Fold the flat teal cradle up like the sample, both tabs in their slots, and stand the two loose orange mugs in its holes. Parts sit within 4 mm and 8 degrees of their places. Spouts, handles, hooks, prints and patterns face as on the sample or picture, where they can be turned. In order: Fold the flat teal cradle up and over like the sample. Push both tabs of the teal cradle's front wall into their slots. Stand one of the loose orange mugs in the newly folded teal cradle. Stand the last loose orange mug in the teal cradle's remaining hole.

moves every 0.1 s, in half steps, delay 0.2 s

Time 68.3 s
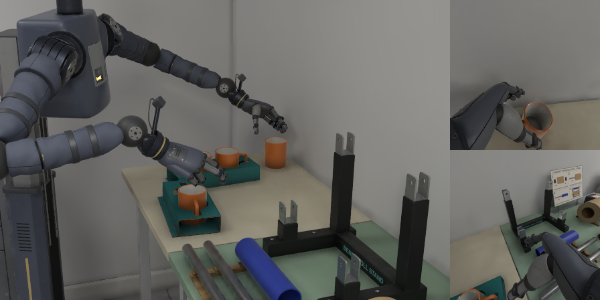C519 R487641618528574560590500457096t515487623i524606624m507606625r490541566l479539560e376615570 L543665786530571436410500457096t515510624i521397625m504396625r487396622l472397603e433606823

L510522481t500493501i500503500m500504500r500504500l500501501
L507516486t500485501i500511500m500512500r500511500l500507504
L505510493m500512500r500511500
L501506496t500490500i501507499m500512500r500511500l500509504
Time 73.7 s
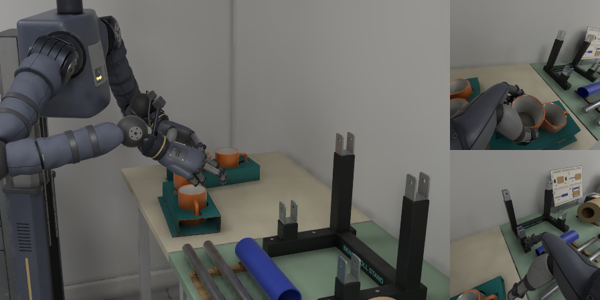C519 R487641618528574560590500457096t515487623i524606624m507606625r490541566l479539560e376615570 L473656688516572432403500477073t515495625i520407626m503407625r487411622l472409608e422646790

hold
hold
L498502500502500500500
L498508500504500499500
L498516498504498501500
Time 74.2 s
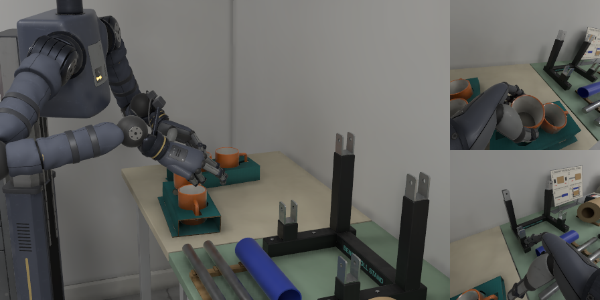C519 R487641618528574560590500457096t515487623i524606624m507606625r490541566l479539560e376615570 L473656689516572433403500477073t515494625i520407626m503407625r487411622l472409608e422646790

L498520500
L498522500
L498522500
L498524500
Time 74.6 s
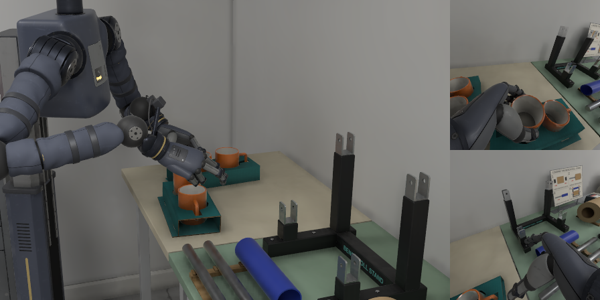C519 R487641618528574560590500457096t515487623i524606624m507606625r490541566l479539560e376615570 L473660688516574434403500476073t515494625i520407626m503407625r487411622l472409608e421647790

L498528500
L498530500e497498507
L498528500e497498507
L500522502
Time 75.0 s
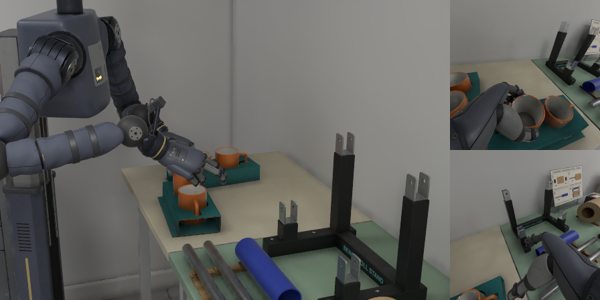C519 R487641618528574560590500457096t515487623i524606624m507606625r490541566l479539560e376615570 L472666688516574434403500476073t515494625i520407626m503407625r487411622l472409608e419647791

L498518500
L498512500
L500508500
L500502500
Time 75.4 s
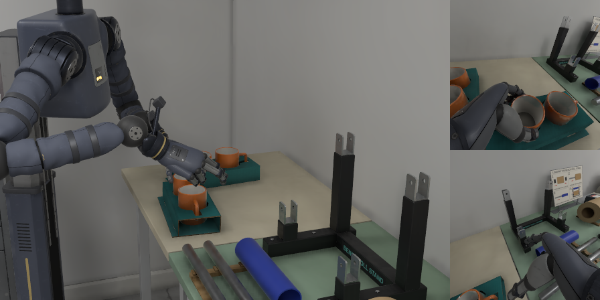C519 R487641618528574560590500457096t515487623i524606624m507606625r490541566l479539560e376615570 L472671688516574434403500476073t515494625i520407626m503407625r487411622l472409608e418647791

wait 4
L498500500t500473497i500515501
hold
hold
Lt500486500i500507501m501506500r500502500
Lt501500500i499500500m499500500r499500500
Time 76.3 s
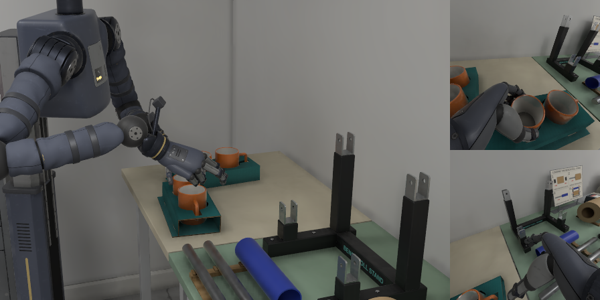C519 R487641618528574560590500457096t515487623i524606624m507606625r490541566l479539560e376615570 L472671688516574434403500476075t516496625i521406626m504406625r487411622l472409608e417647791

Lt500501500i500499500m500499500r500498500l500498500
Lt500502500i500497500m500497500r500497500
Lt500503500i500497500m500496500r500496500l500498499
Lt500510500i500495500m500492500r500490500l500492496
Lt500511499i500494499r501490500l500489495
L500500500i500495499r501492500l500494497
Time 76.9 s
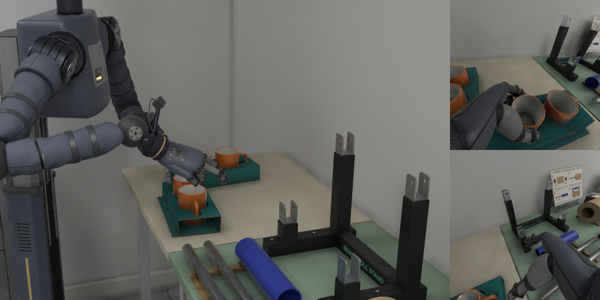C519 R487641618528574560590500457096t515487623i524606624m507606625r490541566l479539560e376615570 L472671688516574434403500476086t516501625i521401626m503401625r487404622l472405607e417647791

Li500498500l500498499
hold
Lt500501500
hold
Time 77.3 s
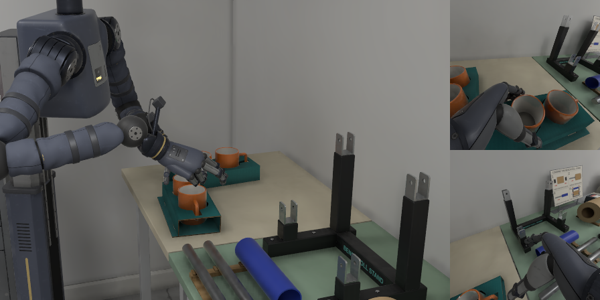C519 R487641618528574560590500457096t515487623i524606624m507606625r490541566l479539560e376615570 L472671688516574434403500476096t515509624i521397625m503397625r488397622l472398603e417647791

hold
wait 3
L498498502
L499492506
L497482513
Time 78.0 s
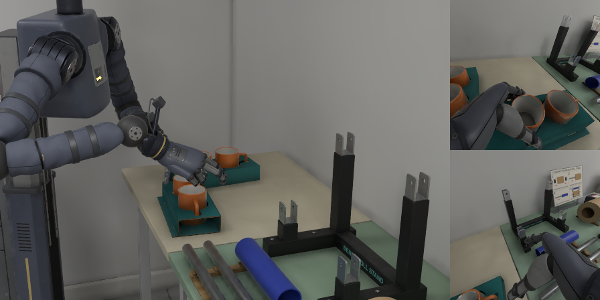C519 R487641618528574560590500457096t515487623i524606624m507606625r490541566l479539560e376615570 L472671688516574434403500476096t515510624i521398625m503397625r488396622l472398603e417647791

L496472519
L498462529t500503499i500496499m501497500r500497500l500498499
L506450538e516474535
L519444543e529468539
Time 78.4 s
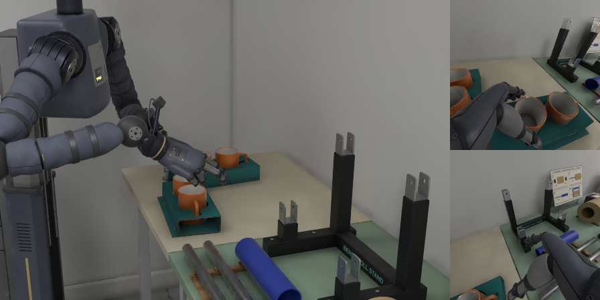C519 R487641618528574560590500457096t515487623i524606624m507606625r490541566l479539560e376615570 L471667692516574434403500476096t515510624i521398625m503397625r488396622l472398603e417645795

L536444545m500499500e535462539
L551446546e539458539
L563450546502500500500e543452538
L565454547e541450536
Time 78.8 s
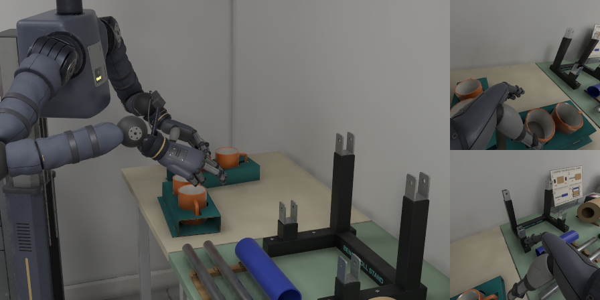C519 R487641618528574560590500457096t515487623i524606624m507606625r490541566l479539560e376615570 L477655701516574434403500476096t516512623i521394624m504394625r488393622l472396602e424637804

L563458546500498500500e532450536
L551466538
L536476527
L520486516
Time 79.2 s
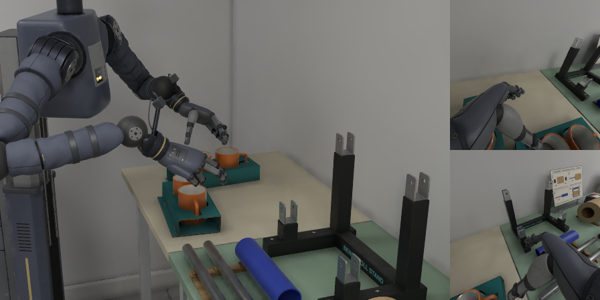C519 R487641618528574560590500457096t515487623i524606624m507606625r490541566l479539560e376615570 L491645711517574435403500475096t516512623i521394624m504394625r488393622l472396602e432626811

L508494507
hold
hold
hold
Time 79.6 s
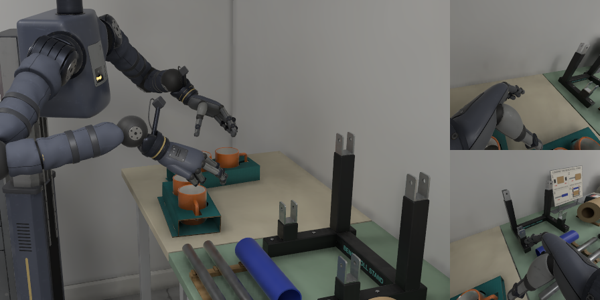C519 R487641618528574560590500457096t515487623i524606624m507606625r490541566l479539560e376615570 L494643714517574435403500475096t516512623i521394624m504394625r488393622l472396602e433624813

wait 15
L500502500
hold
hold
hold
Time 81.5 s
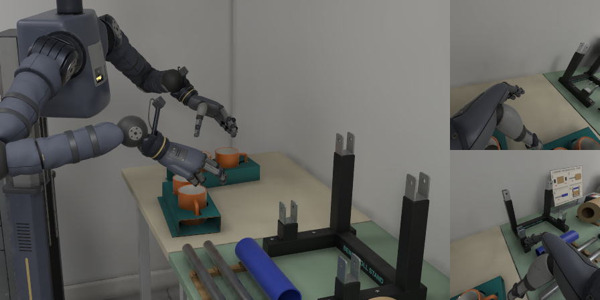C519 R487641618528574560590500457096t515487623i524606624m507606625r490541566l479539560e376615570 L494643714517574435403500475096t516512623i521394624m504394625r488393622l472396602e432624813

hold
hold
hold
hold
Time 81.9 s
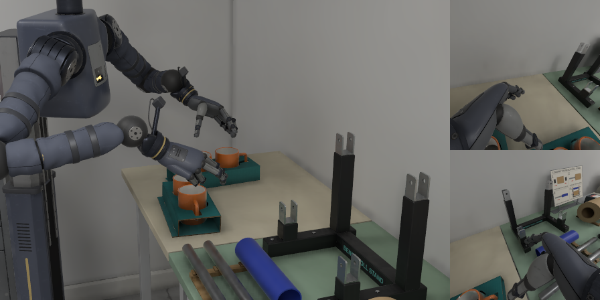C519 R487641618528574560590500457096t515487623i524606624m507606625r490541566l479539560e376615570 L494643714517574435403500475096t516512623i521394624m504394625r488393622l472396602e432624813

hold
hold
hold
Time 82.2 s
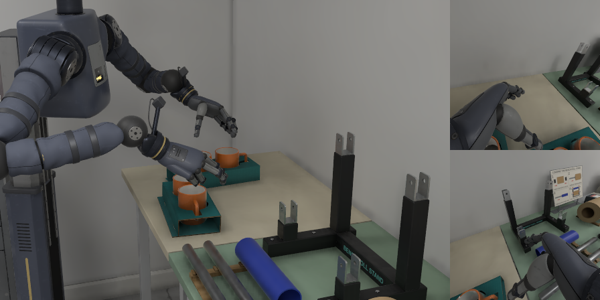C519 R487641618528574560590500457096t515487623i524606624m507606625r490541566l479539560e376615570 L494643714517574435403500475096t516512623i521394624m504394625r488393622l472396602e432624813

hold
hold
hold
hold
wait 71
done
